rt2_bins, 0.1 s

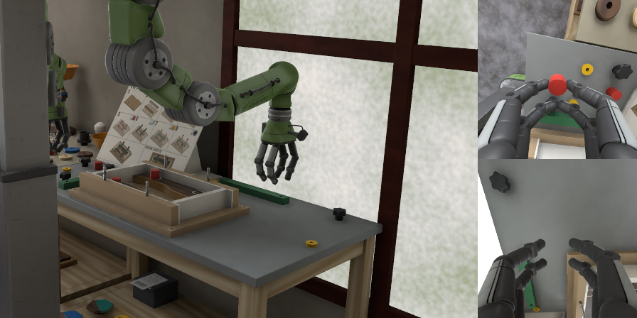R 540 -200 894, 0 0 -100, -100 0 0, 36, tips 18 -26 146, 18 26 147, -18 26 146, -18 -26 146. L 299 491 871, 0 0 -100, 99 15 0, 22, tips 18 19 147, 18 -19 147, -18 -6 143, -18 8 143. Base. Camera -701 -1203 1333, 71 66 -24, 68 -73 4

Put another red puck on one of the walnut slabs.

0 128 128 128 128 128 128 181 128 128 128 128 128 128 128 128 128 128 128 128 140 109 130 128 128 112 240 128 128 128 128 128 128 128 128 128 128 128 128 128 128 128
